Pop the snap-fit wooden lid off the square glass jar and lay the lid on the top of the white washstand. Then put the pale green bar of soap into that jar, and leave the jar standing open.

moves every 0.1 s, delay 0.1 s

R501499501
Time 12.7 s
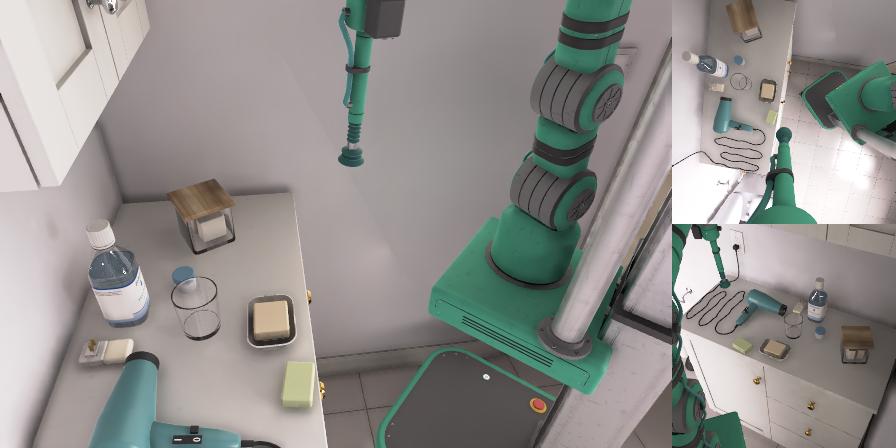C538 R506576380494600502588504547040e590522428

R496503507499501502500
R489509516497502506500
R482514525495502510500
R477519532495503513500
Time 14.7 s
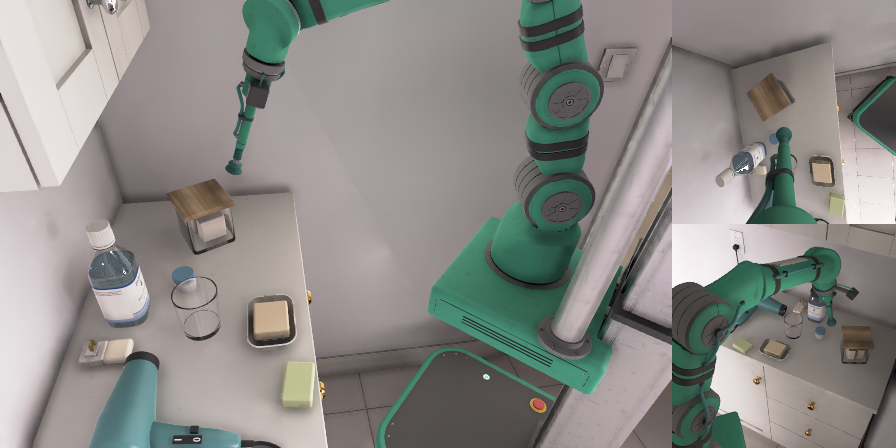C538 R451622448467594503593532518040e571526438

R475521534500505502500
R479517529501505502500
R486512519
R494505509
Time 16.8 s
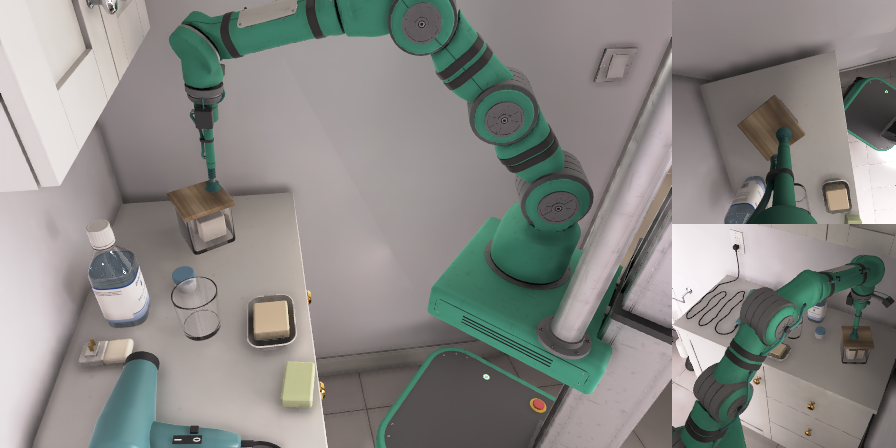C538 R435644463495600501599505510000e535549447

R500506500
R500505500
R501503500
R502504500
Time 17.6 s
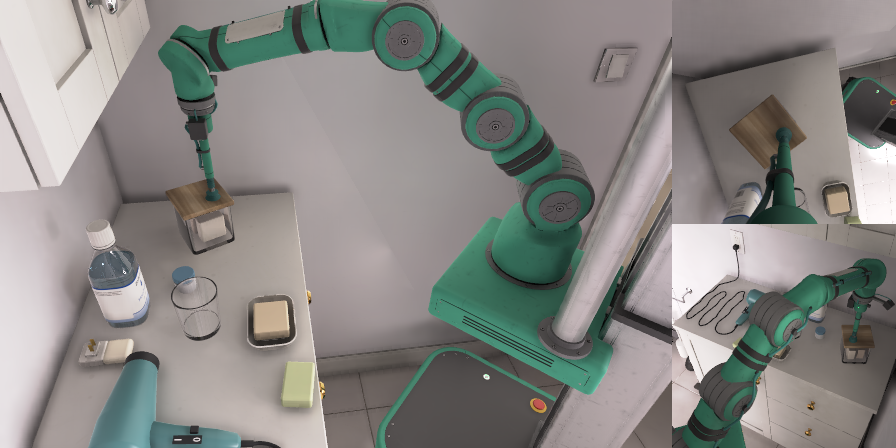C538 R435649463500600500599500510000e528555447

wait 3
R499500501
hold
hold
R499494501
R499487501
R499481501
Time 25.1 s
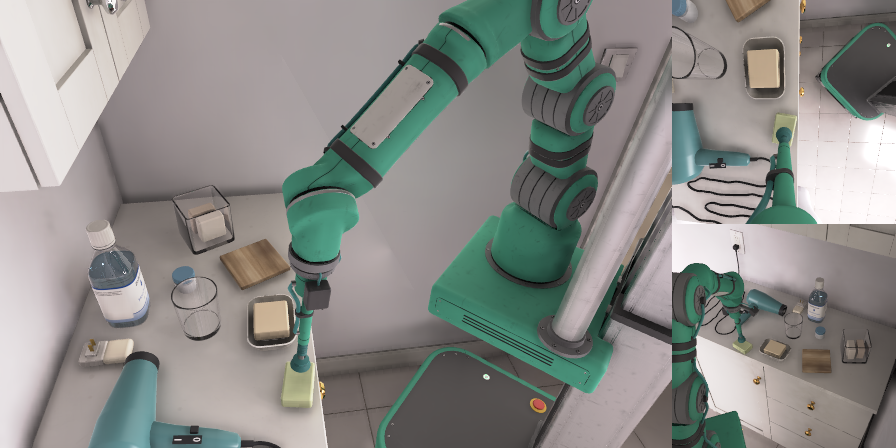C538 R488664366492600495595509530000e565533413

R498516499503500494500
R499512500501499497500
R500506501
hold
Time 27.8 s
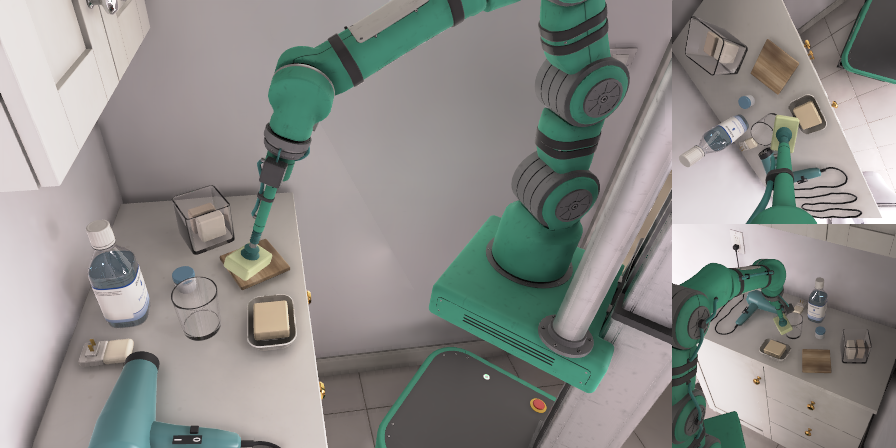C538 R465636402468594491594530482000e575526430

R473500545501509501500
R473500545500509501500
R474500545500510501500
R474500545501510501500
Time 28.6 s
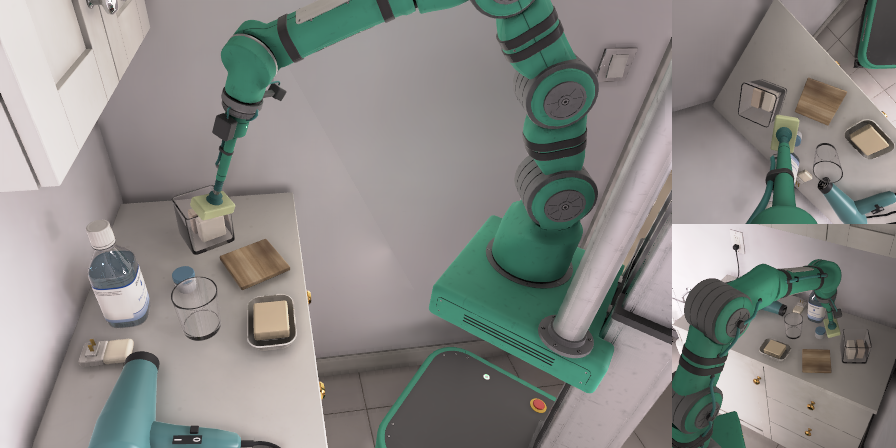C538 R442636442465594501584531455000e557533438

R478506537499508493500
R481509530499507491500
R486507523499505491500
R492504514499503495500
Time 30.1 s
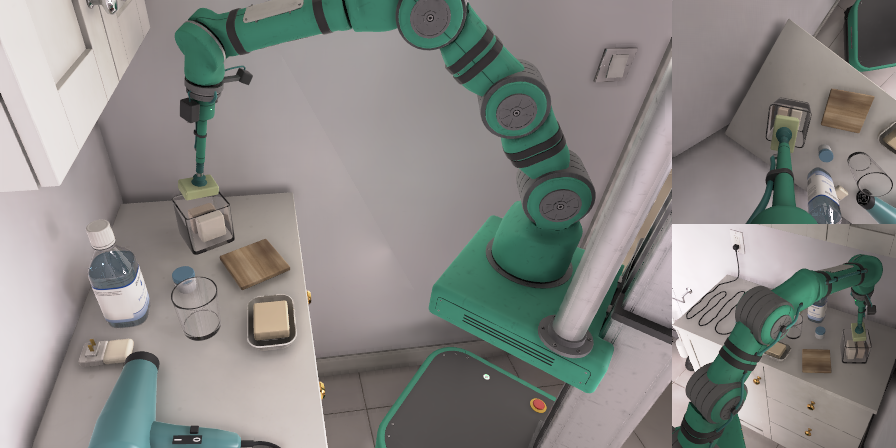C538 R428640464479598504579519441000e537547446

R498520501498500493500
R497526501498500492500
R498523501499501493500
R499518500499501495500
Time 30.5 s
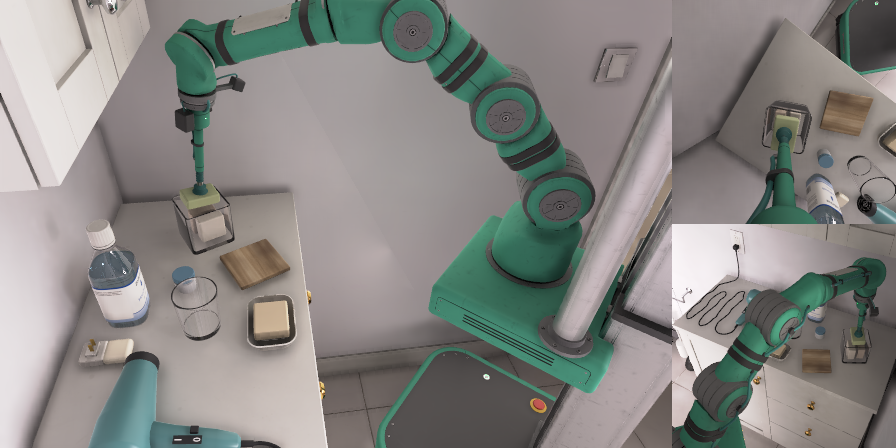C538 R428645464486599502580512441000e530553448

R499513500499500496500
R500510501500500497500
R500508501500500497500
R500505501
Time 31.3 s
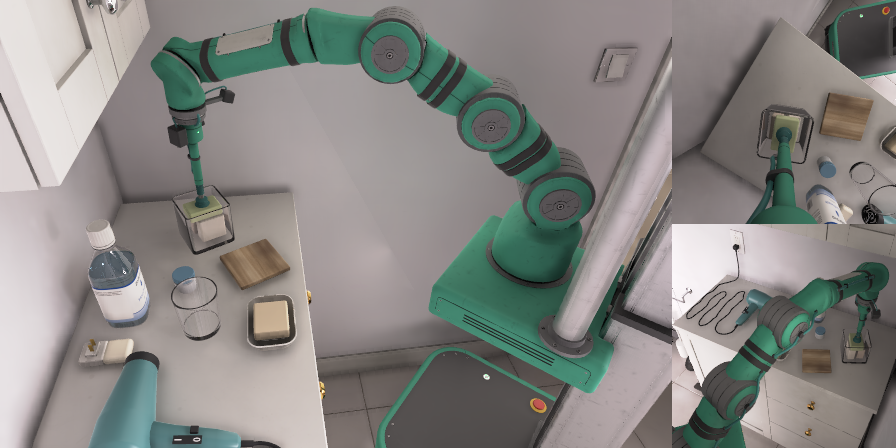C538 R428654464496600501580503440000e524561448

hold
hold
hold
hold
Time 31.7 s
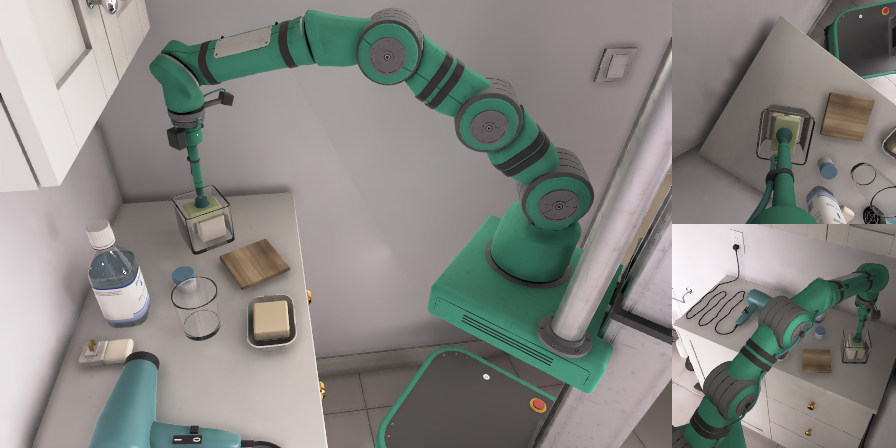C538 R427655464497600501580503440040e523562448

R501493501500500503500
R501482501501500507500
R503470500502500510500
R505464499502500512500
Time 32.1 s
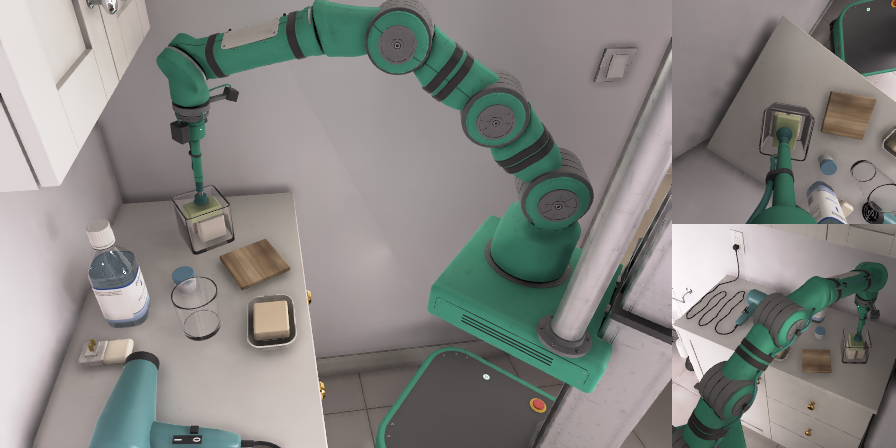C538 R427650464490599502580509441040e527557448

R507464499502500513500
R512466499502500513500
R517470498502500511500
R521470497502500509500
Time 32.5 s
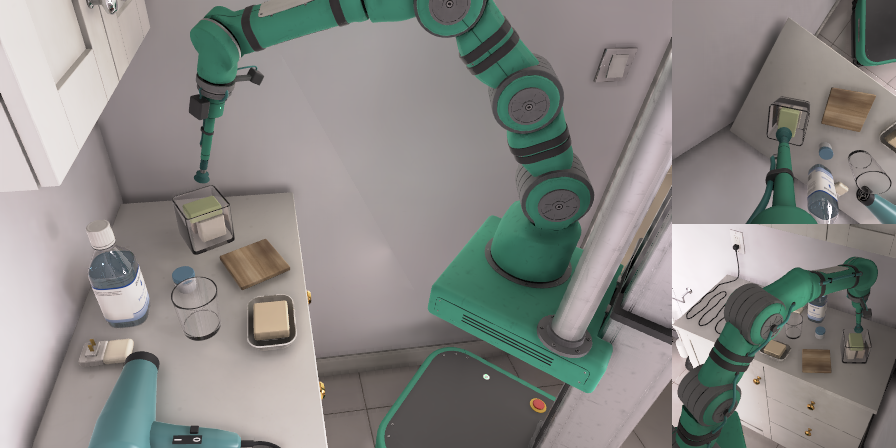C538 R431636464470595505576526441040e544541445

R527468495
R531466494
R529469495
R522476497
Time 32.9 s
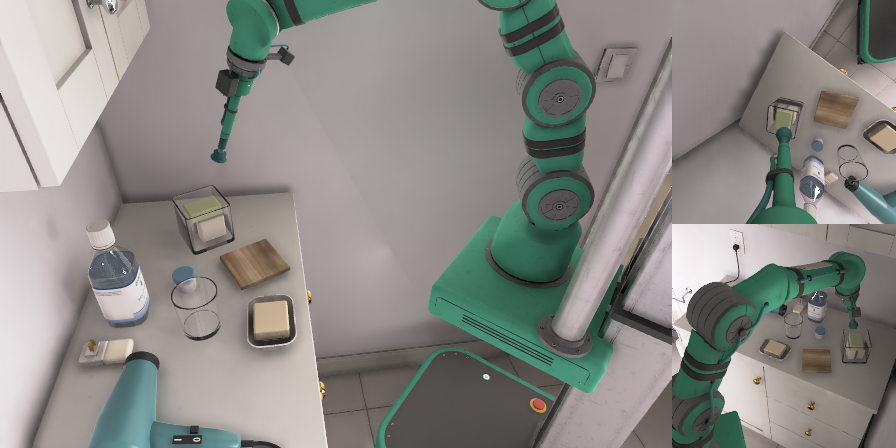C538 R443622462464593506574532441040e561531442

R512488499
R503496500
hold
hold
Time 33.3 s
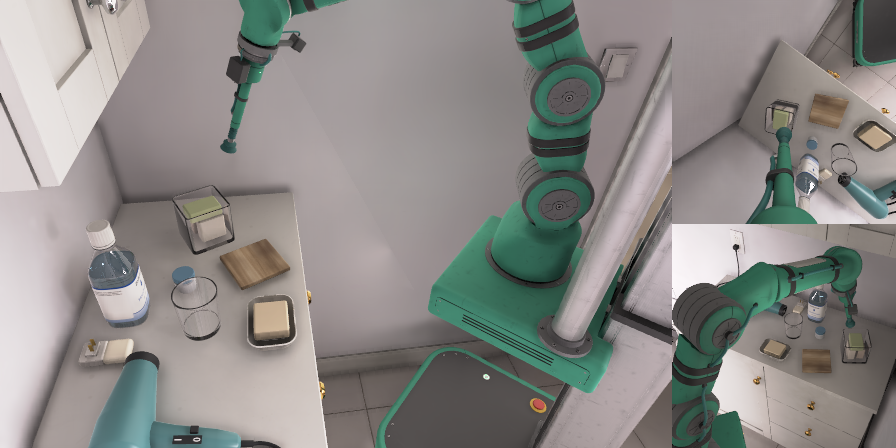C538 R447617461465593506575532441040e568528441

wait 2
R502498500
hold
R502498501
hold
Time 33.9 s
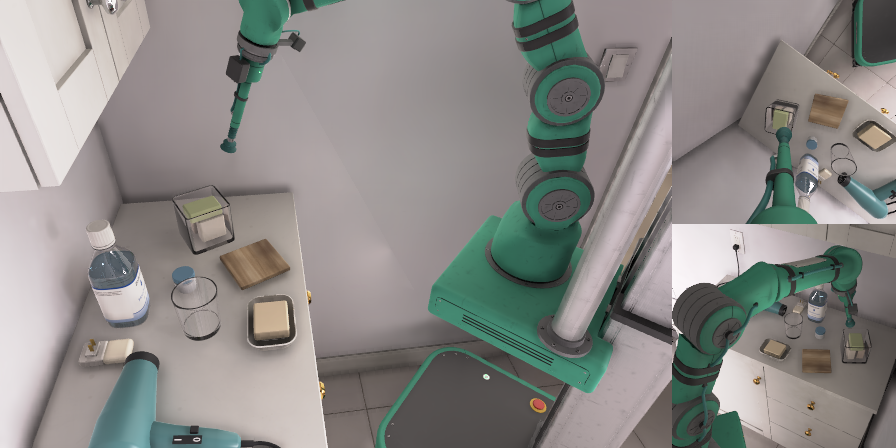C538 R447617461465594506575531441040e568528441

hold
hold
hold
hold
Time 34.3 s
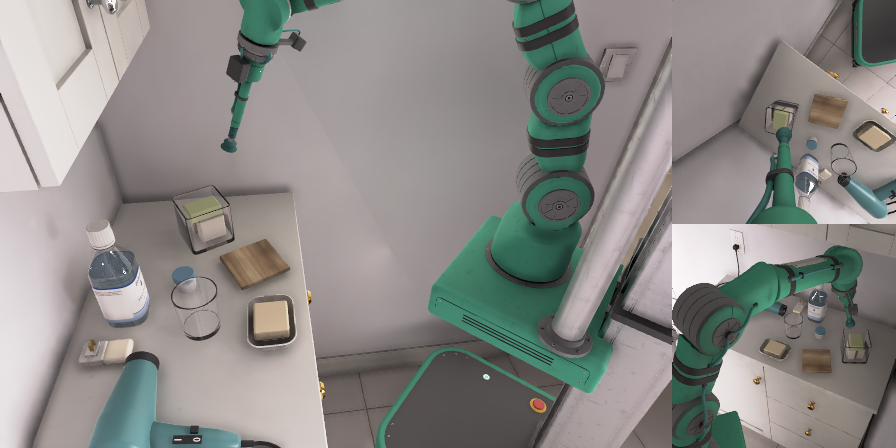C538 R447617461465594506575531441040e568528441

hold
hold
hold
hold
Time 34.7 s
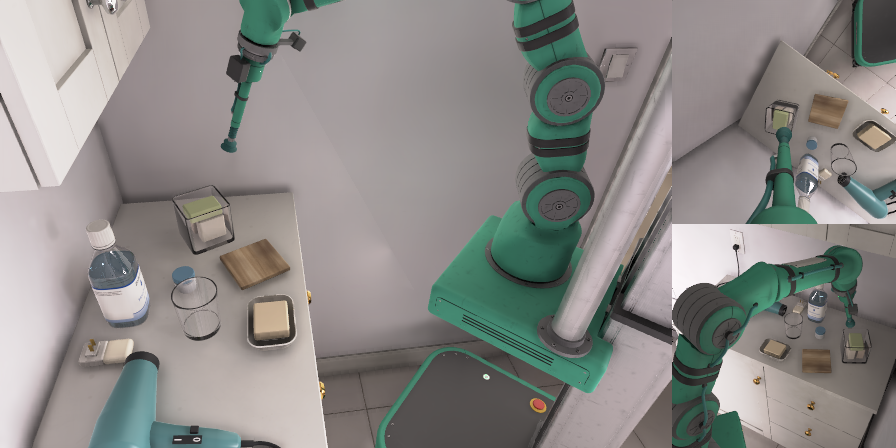C538 R447617461465594506575531441040e568528441

done
